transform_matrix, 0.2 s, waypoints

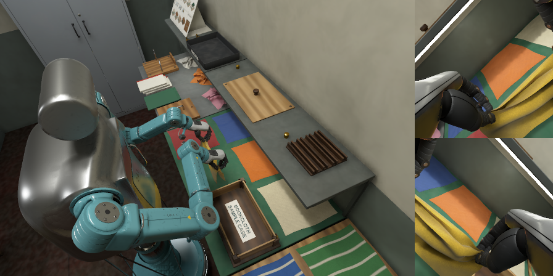R 427 56 169, 4 0 -100, 100 0 4, 0, tips 10 39 123, 17 51 124, 5 56 125. L 429 238 170, 4 0 -100, -100 0 -4, 0, tips 16 -40 125, 21 -55 123, 4 -52 121. Base. Camera 248 -571 1064, 16 66 -73, 93 -36 -12
right matrix: -0.003 0.999 0.036 0.427 1.000 0.003 0.002 0.056 0.002 0.036 -0.999 0.169; gripper: 0.000; thumb: 0.010 0.039 0.123; index: 0.017 0.051 0.124; middle: 0.005 0.056 0.125
left matrix: -0.002 -0.999 0.041 0.429 -1.000 0.002 -0.004 0.238 0.004 -0.041 -0.999 0.170; gripper: 0.000; thumb: 0.016 -0.040 0.125; index: 0.021 -0.055 0.123; middle: 0.004 -0.052 0.121
base: 0.000 0.000 0.000

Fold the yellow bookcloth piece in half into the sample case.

right matrix: -0.003 0.998 0.067 0.433 1.000 0.003 -0.003 0.046 -0.004 0.067 -0.998 0.193; thumb: 0.019 0.064 0.112; index: 0.020 0.036 0.117; middle: 0.005 0.046 0.120
left matrix: -0.002 -0.998 0.066 0.435 -1.000 0.002 -0.003 0.228 0.003 -0.066 -0.998 0.194; thumb: 0.017 -0.060 0.116; index: 0.020 -0.046 0.119; middle: 0.004 -0.046 0.118
